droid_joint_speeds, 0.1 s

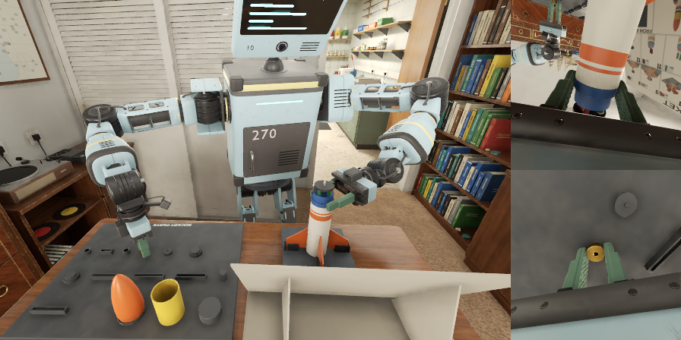R joints 93 85 -100 110 -98 73 -90, 353 -481 24, 0 -1 -100, 90 44 0, 24. L joints -66 144 52 106 61 25 -154, 469 -2 187, 18 -97 -17, 98 18 0, 55. Torso joints 500. Base. Camera 910 -275 521, -87 20 -45, 23 97 -2

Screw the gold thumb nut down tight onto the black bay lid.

[0.17, 0.01, 0.22, 0.17, 0.16, 0.35, -0.25, 0.85, 0.00, 0.00, 0.00, 0.00, 0.00, 0.00, 0.00, 0.55, 0.000, 0.000, 0.000, 0.00]
